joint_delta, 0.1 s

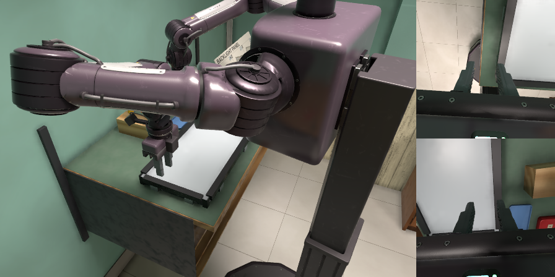R joints 99 27 -113 90 -71 7 55, 508 -120 168, 0 0 -100, 99 15 0, 35. L joints 105 43 -120 128 -68 -3 0, 353 158 168, 1 0 -100, 15 -99 0, 35. Torso joints 868. Base. Camera -133 623 755, 47 -66 -59, -82 -57 -1

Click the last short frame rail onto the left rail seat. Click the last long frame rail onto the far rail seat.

done
